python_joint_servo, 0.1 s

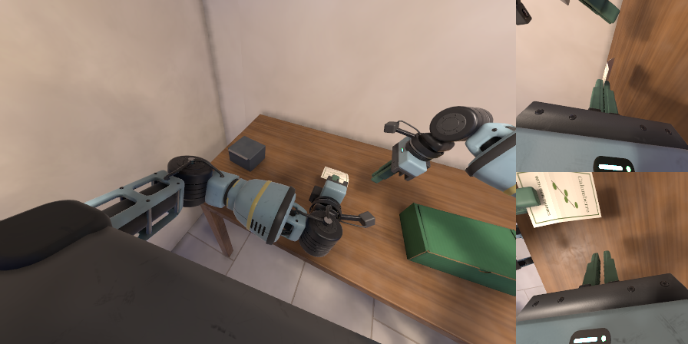R joints 109 35 -85 73 97 -78 -44, 613 -197 147, 4 29 -96, 99 -16 0, 8. L joints 90 7 -96 102 -13 -87 4, 552 -76 151, 97 -16 -21, -21 2 -98, 0. Torso joints 434. Base. Head 20 48. Camera 173 26 542, 63 23 -74, 34 -94 0
right.servo_j([1.895, 0.618, -1.487, 1.282, 1.697, -1.370, -0.767])
right.gripper.move(0.008)
left.servo_j([1.565, 0.127, -1.684, 1.773, -0.234, -1.511, 0.069])
left.gripper.move(0.000)
torso.move(0.434)
base.move(0.000, 0.000, 0.000)
head.move(0.349, 0.837)

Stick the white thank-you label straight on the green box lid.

right.servo_j([1.894, 0.618, -1.487, 1.281, 1.697, -1.369, -0.767])
right.gripper.move(0.009)
left.servo_j([1.560, 0.090, -1.679, 1.741, -0.232, -1.520, 0.064])
